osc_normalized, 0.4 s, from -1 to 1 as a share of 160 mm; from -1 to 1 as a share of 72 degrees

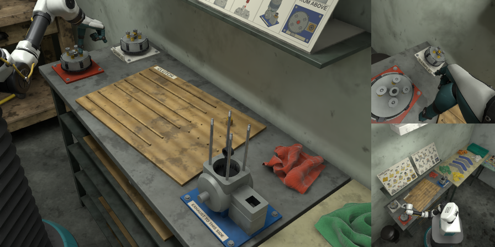R 530 -272 118, 1 0 -100, 88 -48 1, 72, tips 15 -12 123, 16 106 124, 6 43 75, -10 40 66, -21 39 59. Base. Camera -692 -861 759, 78 15 -61, 19 -98 0

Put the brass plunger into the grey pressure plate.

[0.000, -0.003, -0.001, 0.000, 0.000, 0.000, -0.48, 0.000, 0.000, 0.000, 0.000, 0.000, 0.000, 0.000, 0.000, 0.000, 0.000, 0.000, 0.000, 0.000, 0.000, 0.000, -0.157, -0.452, -0.066]
